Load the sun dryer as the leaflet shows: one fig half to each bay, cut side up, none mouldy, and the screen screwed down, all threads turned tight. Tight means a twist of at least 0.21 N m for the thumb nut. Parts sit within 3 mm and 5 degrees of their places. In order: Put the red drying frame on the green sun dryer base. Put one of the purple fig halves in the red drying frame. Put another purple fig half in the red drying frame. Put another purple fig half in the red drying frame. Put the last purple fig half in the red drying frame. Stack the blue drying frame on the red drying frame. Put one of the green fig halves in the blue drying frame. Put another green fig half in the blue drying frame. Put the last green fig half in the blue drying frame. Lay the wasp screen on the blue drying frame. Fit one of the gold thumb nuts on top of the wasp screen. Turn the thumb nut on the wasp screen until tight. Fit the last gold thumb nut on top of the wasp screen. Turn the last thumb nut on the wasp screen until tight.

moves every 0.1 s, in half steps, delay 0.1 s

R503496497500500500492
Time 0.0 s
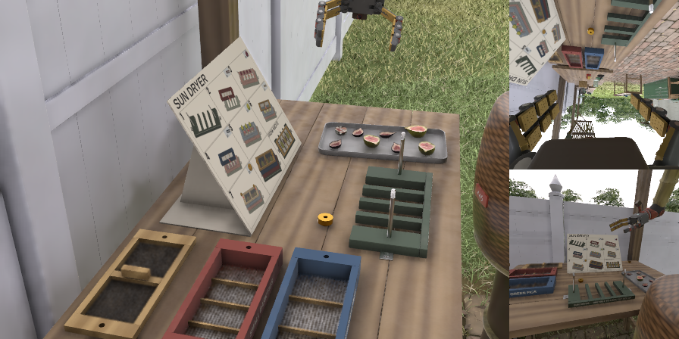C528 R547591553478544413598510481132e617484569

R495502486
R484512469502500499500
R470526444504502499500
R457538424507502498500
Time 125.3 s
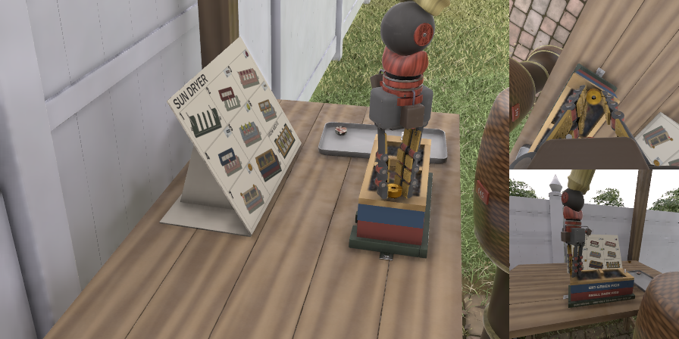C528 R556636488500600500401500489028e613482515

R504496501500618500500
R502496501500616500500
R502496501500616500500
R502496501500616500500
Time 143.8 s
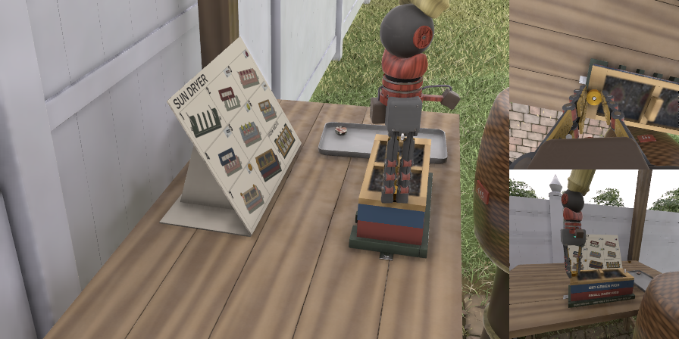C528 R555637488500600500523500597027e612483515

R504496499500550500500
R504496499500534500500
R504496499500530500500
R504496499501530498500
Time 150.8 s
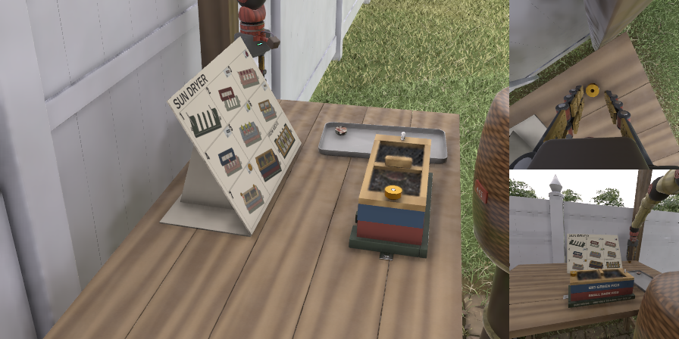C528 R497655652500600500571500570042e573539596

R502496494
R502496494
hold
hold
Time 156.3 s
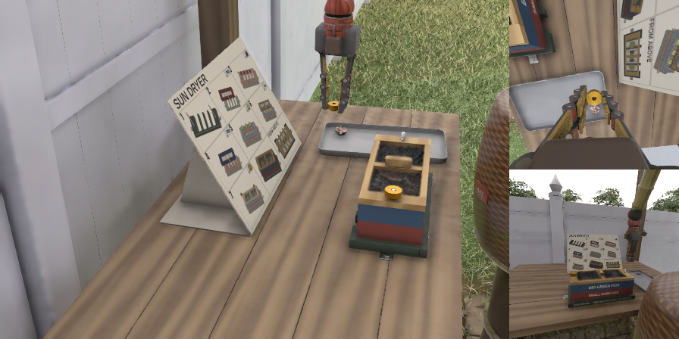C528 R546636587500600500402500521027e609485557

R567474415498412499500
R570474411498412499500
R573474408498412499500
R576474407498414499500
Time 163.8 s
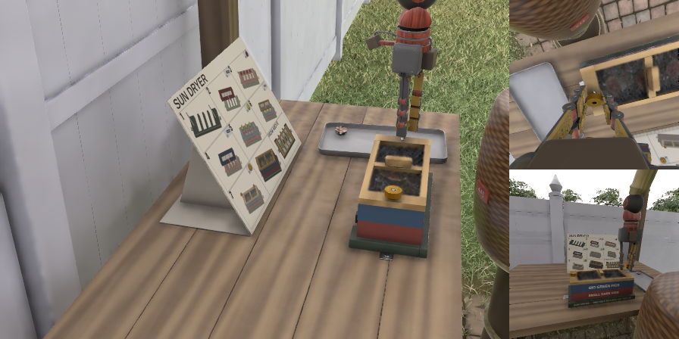C528 R574633548500600499450500413027e630476540

R503498503
R501506502
R501508502
R502508501
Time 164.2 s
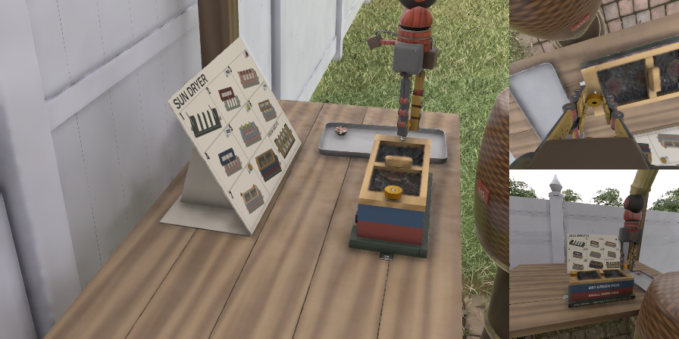C528 R574634549500600499451500413027e629476540

R504510501
R504512501
hold
R506504500501500498500
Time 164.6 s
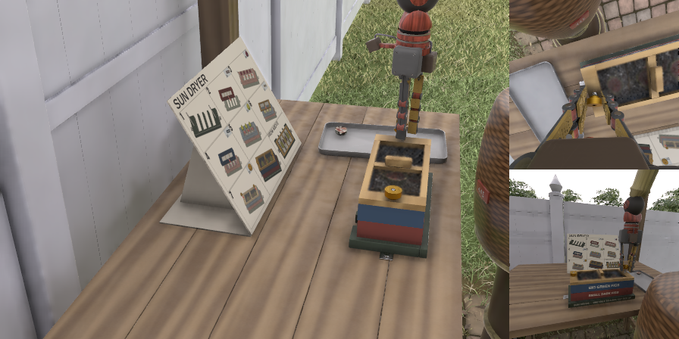C528 R574636549499600500451499413027e627477541

hold
hold
R507502498500546500500
R507502498500590500500
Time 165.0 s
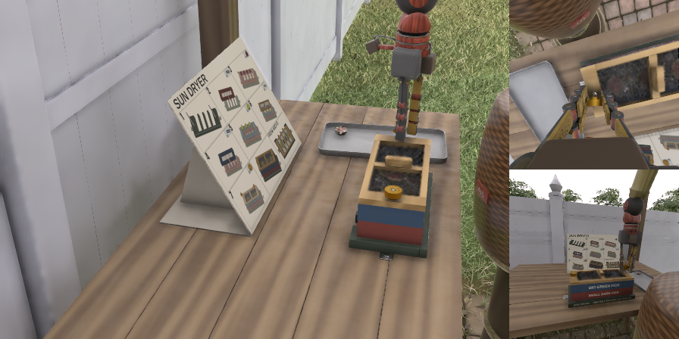C528 R574636549499600500449500414027e628477540

R506502500499612498500
R506502500499614498500
R506500500501616498500
R506498500500616500500
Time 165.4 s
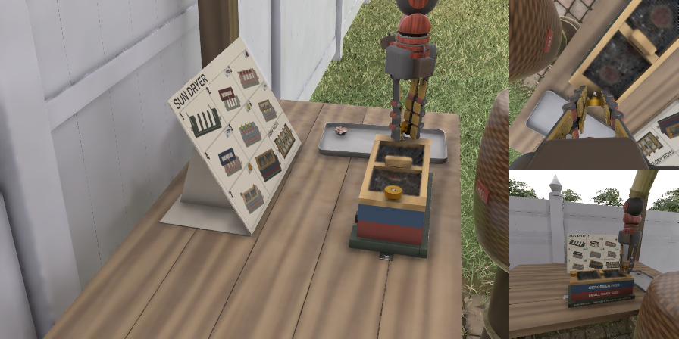C528 R574637549500600500403500476027e627477541

R504496499500614500500
R504498499501614498500
R502498501499614498500
R500498500500614500500
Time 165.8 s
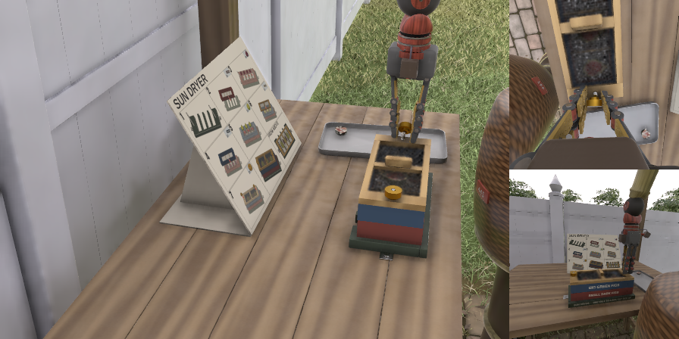C528 R575637549500600500416500554027e627477541

R500498500500614500500
R502496501500614500500
R501496502500614500500
R501496502500612500500
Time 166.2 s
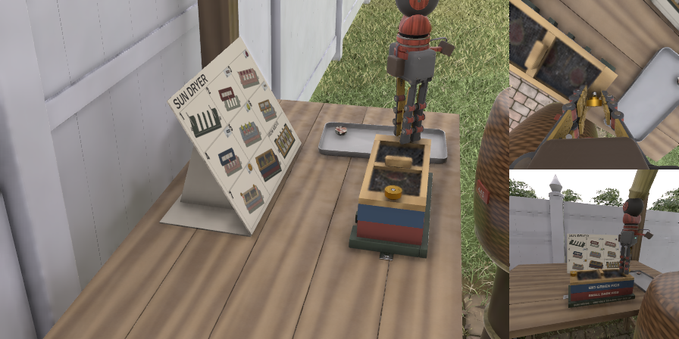C528 R574637548500600500482500598027e626477541

R502498501500612500500
R502498501500614500500
R504498501500614500500
R502496501500614500500
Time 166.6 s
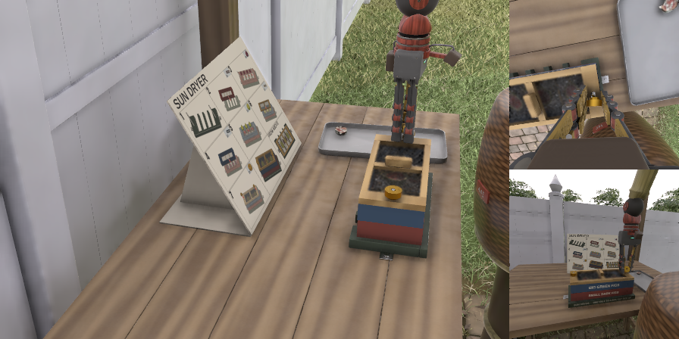C528 R574637548500600500559500581027e626477541

R501496502500614500500
R501498502500614500500
R501498502500614500500
R501498504500614500500
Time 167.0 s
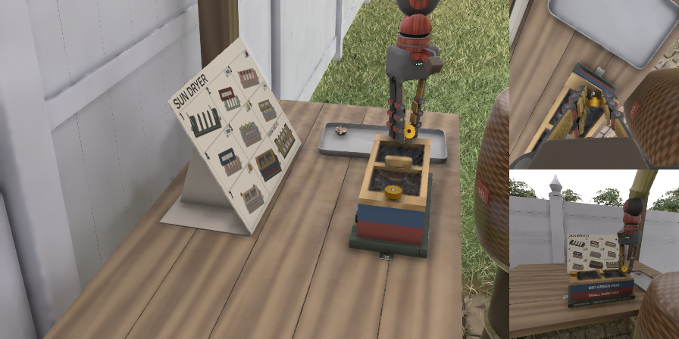C528 R575637548500600500599500513027e626477541

R500498506500614500500
R503500505501614498500
R503498503501614498500
R505498504502614499510
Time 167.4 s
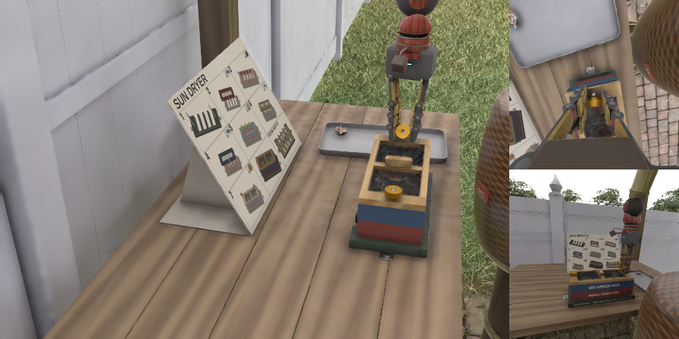C528 R574637548500600499577500437027e626477541

R505498504502614501509
R505498504500600500500
R503496503500524500500
R501496502500438500500
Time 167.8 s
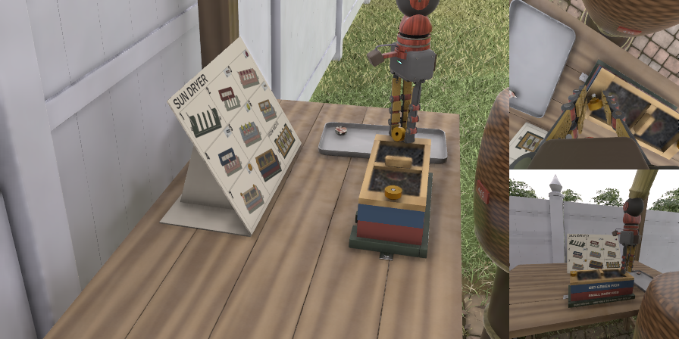C528 R575637549500600500516500401036e626477541

R500496500500392500500
R502498501500384500500
R502498501500384500500
R504498501500384500500
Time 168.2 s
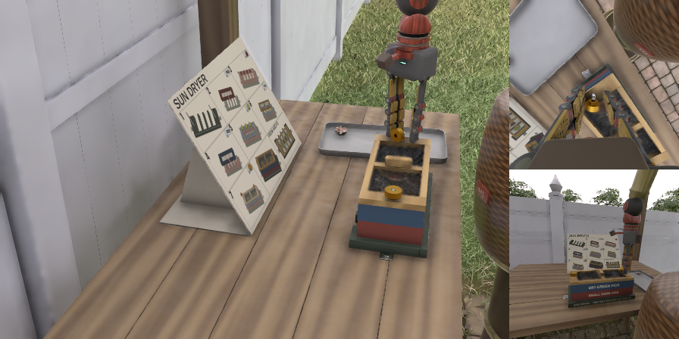C528 R574637549500600500578500438036e626477541

R502496501499384502500
R502496501498384501500
R502498501498384499500
R501498502500382500500
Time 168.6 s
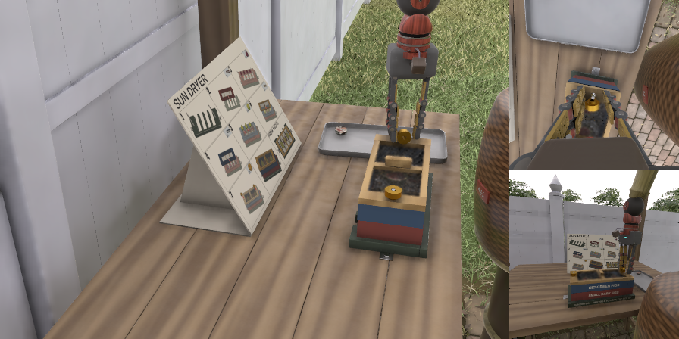C528 R575636548500600500599500515036e626477541

R501498502500382500500
R502498501500384500500
R504498501500384500500
R504498501499384502500
